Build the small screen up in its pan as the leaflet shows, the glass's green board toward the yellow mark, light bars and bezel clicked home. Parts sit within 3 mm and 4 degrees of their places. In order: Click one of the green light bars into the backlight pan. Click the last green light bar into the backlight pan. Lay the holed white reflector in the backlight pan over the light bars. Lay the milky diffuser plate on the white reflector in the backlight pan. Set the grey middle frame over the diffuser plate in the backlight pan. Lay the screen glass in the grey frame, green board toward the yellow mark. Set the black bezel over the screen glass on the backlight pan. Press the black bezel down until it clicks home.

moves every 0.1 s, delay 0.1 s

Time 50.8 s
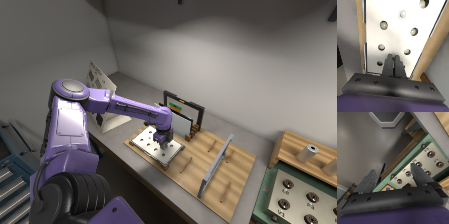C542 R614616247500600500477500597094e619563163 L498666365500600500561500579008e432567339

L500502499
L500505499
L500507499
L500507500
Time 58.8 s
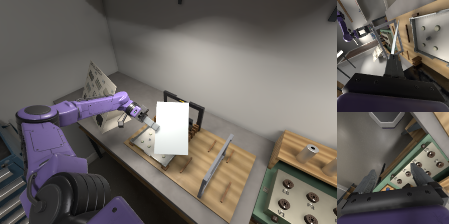C542 R614616246500600500477500597094e619563163 L491632365582532453502582557001e411579325

L479528482476470490500
L480528485476469492500
L483526488477469494500
L485524491477469496500
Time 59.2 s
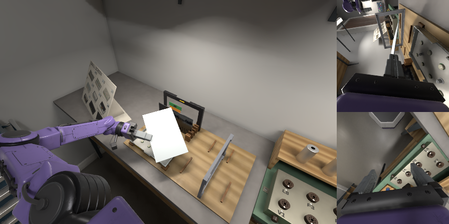C542 R614616246500600500477500597094e619563163 L484642360597511479496595532001e400589310

L489521495478469498500
L491519498479469500500
L494517500482473501500
L496516501486478501500
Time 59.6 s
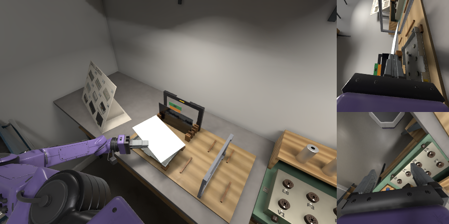C542 R614616247500600500477500597094e619563163 L480648358599508509492599507001e394593294

L498519502491485501500
L500522502
L501520503
L501514502
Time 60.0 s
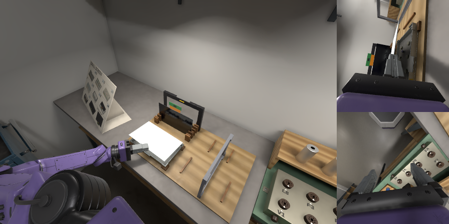C542 R614616247500600500477500597094e619563163 L479656359595511529491599491001e393595288

L501508501
L500504500
L500502500
hold
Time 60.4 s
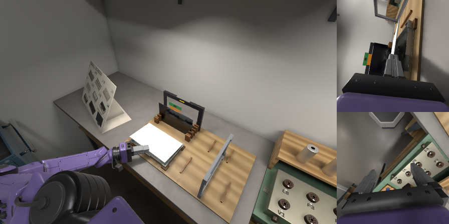C542 R614616247500600500477500597094e619563163 L479659359595511529491599492001e394598289

L500501500
hold
hold
hold
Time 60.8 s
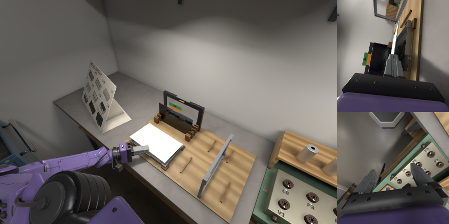C542 R614616246500600500477500597094e619563163 L479659359595512529490599491001e394598289

L500501500
L500503500
L500504500
L500504500
L501503500
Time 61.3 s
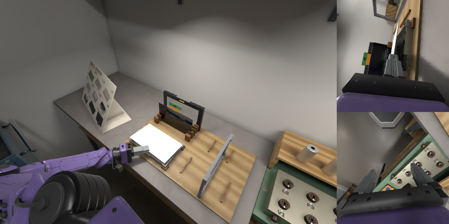C542 R614616247500600500477500597094e619563163 L479660359595512529491599491001e394598289

hold
L502500500
L503500501
hold
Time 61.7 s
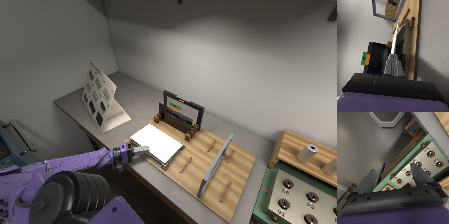C542 R614616247500600500477500597094e619563163 L480661359595512529491599491001e394599289

L502500500
L501500500500499499500
L501501500
L501502500499500498500
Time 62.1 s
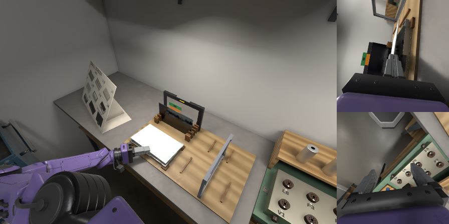C542 R614616247500600500477500597094e619563163 L480661359595511529491599491001e395599290

L500503500
hold
L500502501499500499512
hold
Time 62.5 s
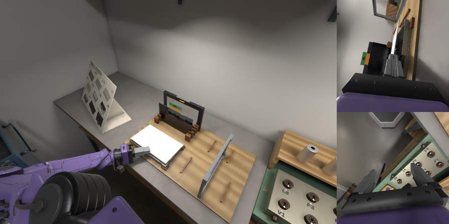C542 R614616247500600500477500597094e619563163 L480662359595510530492599491004e395601290

hold
hold
L500500499500500500513
hold
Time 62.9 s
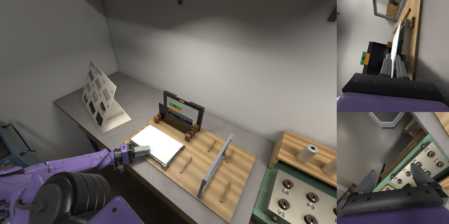C542 R614616247500600500477500597094e619563163 L480662360595510529493599490013e395601290

L500500499500500500514
hold
hold
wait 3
L490499497
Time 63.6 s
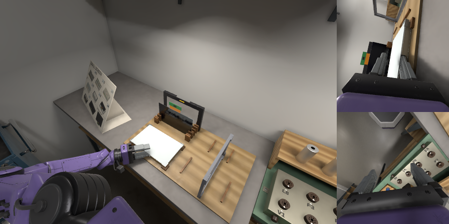C542 R614616247500600500477500597094e619563163 L480662359595510529493599490040e395601290

L480498494
L472497492
L472496491
L480493491499503502500
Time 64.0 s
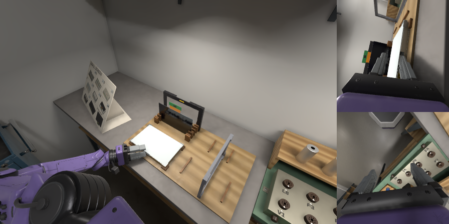C542 R614616247500600500477500597094e619563163 L474661358595510529493599490040e394599287

L494488491498508504500
L516477488496517508500
L535467485495525512484
L549461481494531516500
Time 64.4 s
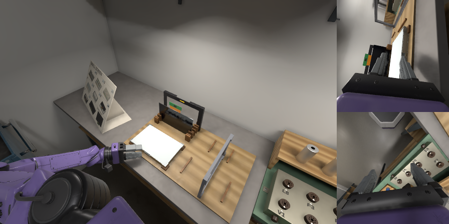C542 R614616247500600500477500597094e619563163 L473656354597516518486598489040e392592288

L556460479495533519500
L558460480496532521500
L558461482498531522500
L558463484499529522500
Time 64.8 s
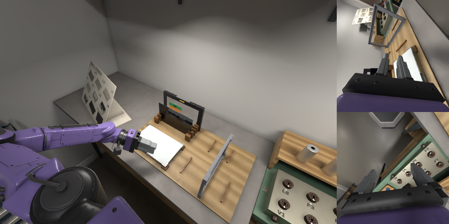C542 R614616247500600500477500597094e619563163 L491643348591538480461592493024e395578302

L557465487500527523500
L558466488501526524500
L558466490502525525500
L559467491503524526500
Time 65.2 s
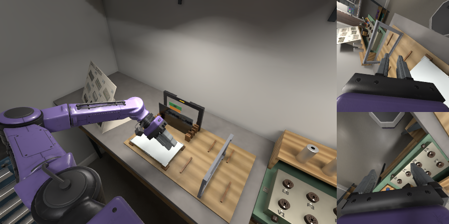C542 R614616247500600500477500597094e619563163 L511631343566559454438578510024e405576320

L560469492504523527500
L561471493505523528500
L561472493506523530500
L561474494506522531500
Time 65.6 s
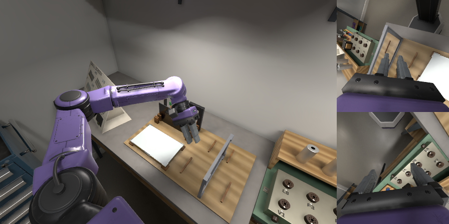C542 R614616246500600500477501597094e619563163 L528622340535575443424558530024e432576339

L559478493507521533500
L552487493508517532500
L543496492509514530500
L528511491508510524500
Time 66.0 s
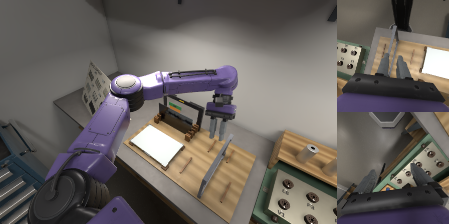C542 R614616246500600499477501597094e619563163 L548614339490583445419525552024e473566344

L514523490507506517500e550504481
L503527492504503510500e523512491
L498523494
L497515497
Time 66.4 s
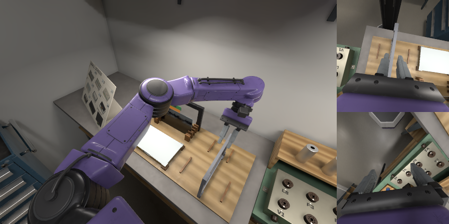C542 R614616247500600500477500597094e619563163 L555620335465582454421500561024e494565337

L498508498
hold
hold
hold
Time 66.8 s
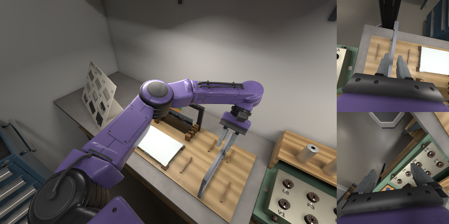C542 R614616247500600500477500597094e619563163 L555623335465582455421500561024e494566337

hold
L499507498
L498513496
L497516495
L497515497
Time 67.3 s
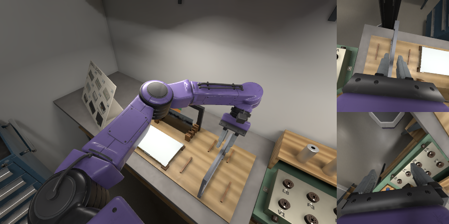C542 R614616247500600500477500597094e619563163 L555625334465582455421500561024e494567337

L498511498
L499507499
hold
hold
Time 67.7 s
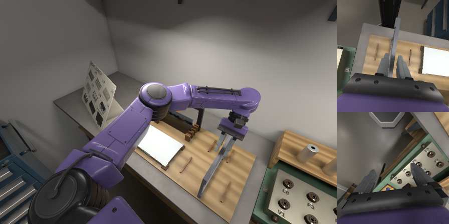C542 R614616247500600500477500597094e619563163 L554629333465582455421500561024e493569338

hold
L500500500500500500476
hold
hold
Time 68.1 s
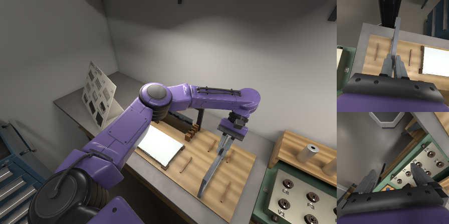C542 R614616247500600500477500597094e619563163 L554629333465582455421500561010e493569338

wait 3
L499491500
L498482500499499499500e493492502
L495475500497497493500e478492509
L489475500494495487500e460495515
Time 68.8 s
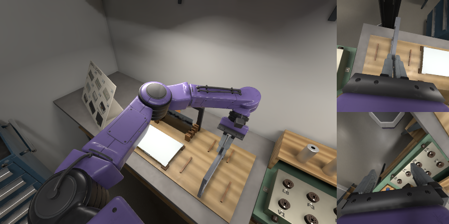C542 R614616246500600500477500597094e619563163 L554627333465582454421500561010e492568338

L479482501492492481500e438503520
L470490503491489476500e421514520
L459500505491486472500
L450505507491483469500
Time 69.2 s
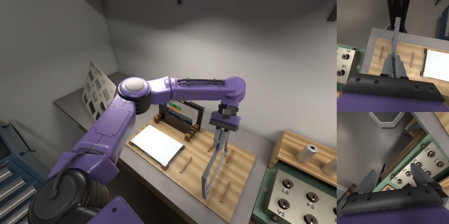C542 R614616247500600500477500597094e619563163 L548621333485583446418520554010e475569344

L443510508492481469500
L440512509492480469500
L440514509492479470500
L440516510493478471500
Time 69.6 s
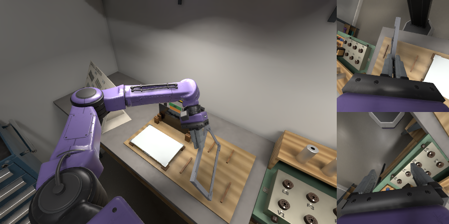C542 R614617246500600500477500597094e619564163 L531624336527575440423554533010e437577341

L440517511494477472500
L440519513495475473500
L441520514496474474500
L442522515497472475500
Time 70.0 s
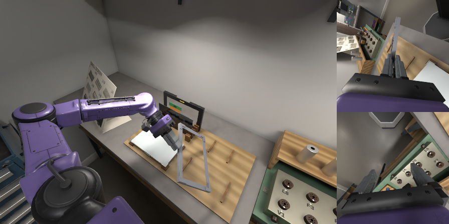C542 R614617246500600500477500597094e619564163 L511630339565555447440580509010e408577323

L444523517498471477500
L448524518500470479500
L453524519502470482500
L459524519504470485500
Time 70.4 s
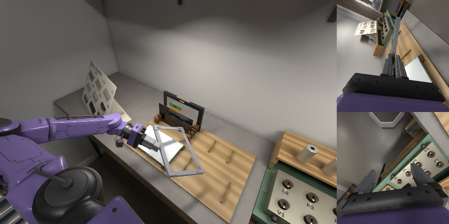C542 R614617247500600500477500597094e619564163 L492637345591531473465593490010e396574306

L466524520507470488500
L472524521509470491500
L479524519510473494500
L485524516508479497500
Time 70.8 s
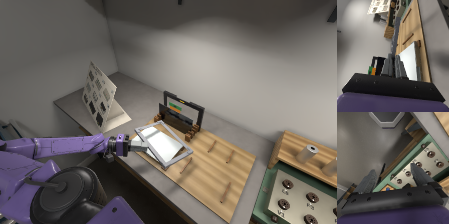C542 R614617247500600500477500597094e619564163 L480644351598517504483598487010e392579295

L492524511505487499500
L498523507
L500519504501498500500
L501512502
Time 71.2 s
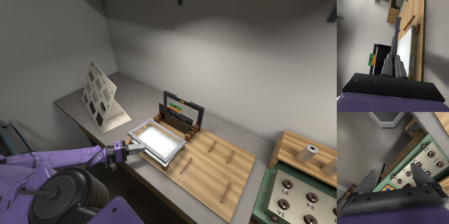C542 R614617247500600500477500597094e619564163 L475653356595512529490599492010e392587291

L500507501
L501504500
hold
hold
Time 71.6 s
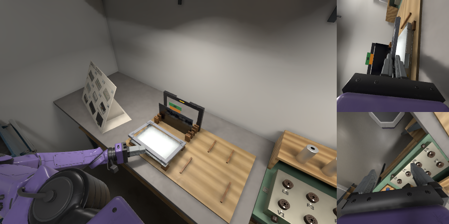C542 R614617246500600500477500597094e619564163 L475657357595512529490599493010e392589292

hold
L499501500
L499503499501499499500
L499505499
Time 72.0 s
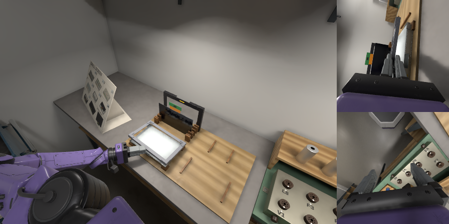C542 R614617246500600500477500597094e619564163 L476657357595512529490599493010e393589293

L500505500
L500505500
L500505500500500499500
hold
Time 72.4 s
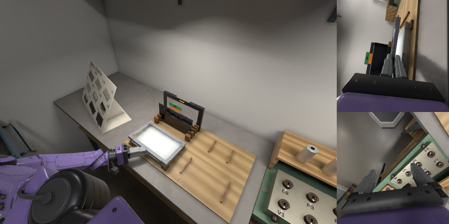C542 R614617247500600500477500597094e619564163 L475659357595511530491599493010e393591293

L499501500
L498500499
L497500499
L497500499
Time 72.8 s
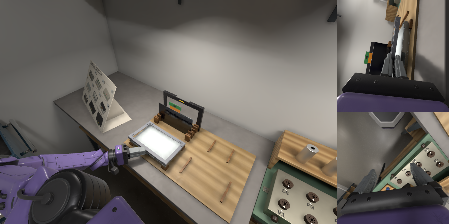C542 R614617247500600500477500597094e619564163 L475660357595510530491599493010e393592293

L498500499
L499501499500500499500
L499502499499500499500
L499503499498500498500
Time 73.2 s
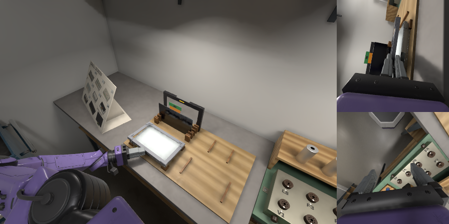C542 R614617246500600500477500597094e619564163 L474660357595510530492599493010e393592292

L499503499498500498500
L499503499
L500502498499500500514
hold
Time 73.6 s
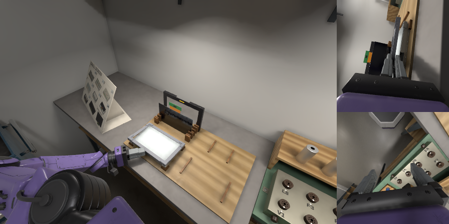C542 R614617246500600500477500597094e619564163 L474661357595508530494599491010e393593293

hold
hold
L500500501500500500516
hold
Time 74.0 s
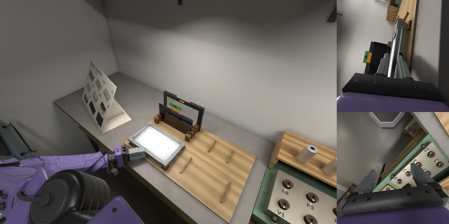C542 R614617247500600500477500597094e619564163 L474661356595509530494599491038e393593293

L500500500500500500513
hold
hold
hold
hold
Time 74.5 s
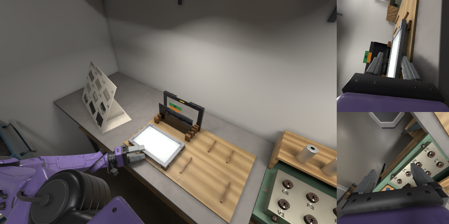C542 R614617247500600500477500597094e619564163 L474661356595509530494599491053e393593293

hold
L490499497
L480498494
L469497490501502501500
L464497487503505503500
L471497487507513508500
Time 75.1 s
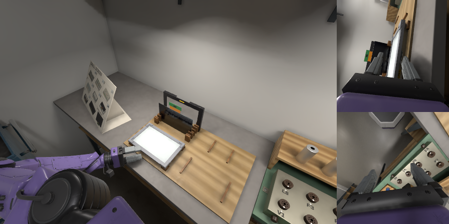C542 R614617247500600500477500597094e619564163 L469661355595509530493599491053e392591291

L482497489512521513466
L495495494515527516500
L503493498516530518500
L510489503516531520500
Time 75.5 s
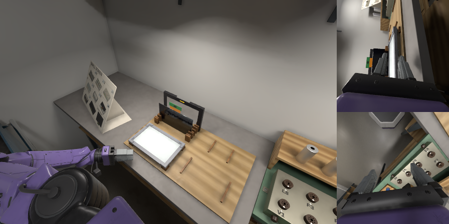C542 R614617247500600500477500597094e619564163 L462660351597517516483598502032e392584293

L515486506516531520500
L521482511517531520500
L525479515517531520500
L529476520517531520500
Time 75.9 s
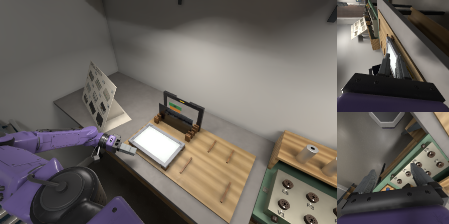C542 R614617247500600500477500597094e619564163 L465656352591539486467590529019e395578302

L532474524517530520500
L534472528517530520500
L536470531517530520500
L538468533517530521500
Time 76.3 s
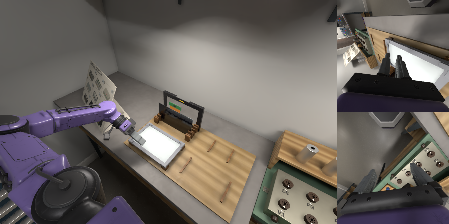C542 R614617247500600500477500597094e619564163 L476647360567565465464570562019e401576313

L540467536518530521500
L541466537518529520500
L540467538517529520500
L537469536517528519500e564495540
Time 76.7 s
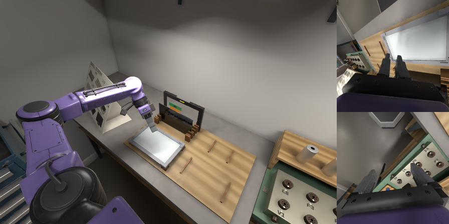C542 R614617246500600500477500597094e619564163 L489636371535585462477548585019e415577329

L535471534516527519500e564493532
L533472534516527519500
L533472535517528519500
L531474534518529520500
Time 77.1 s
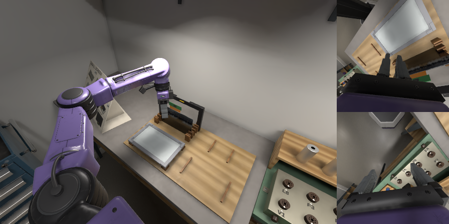C542 R614616246500600500477500597094e619563163 L501625384504596473498527596019e437574341

L528476532518530521500
L524479529518530521500
L519482526519529521500e540495501
L512487521518528521500e524501499
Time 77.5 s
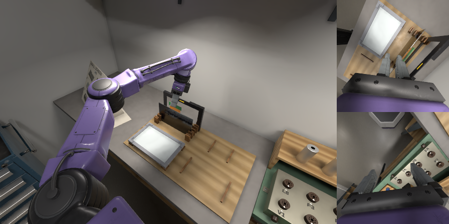C542 R614616247500600500477500597094e619563163 L510618394479597493523512597019e458569345

L506493517518526520500
L501504513515522517500
L498513511511518513500
L495517508507511508500
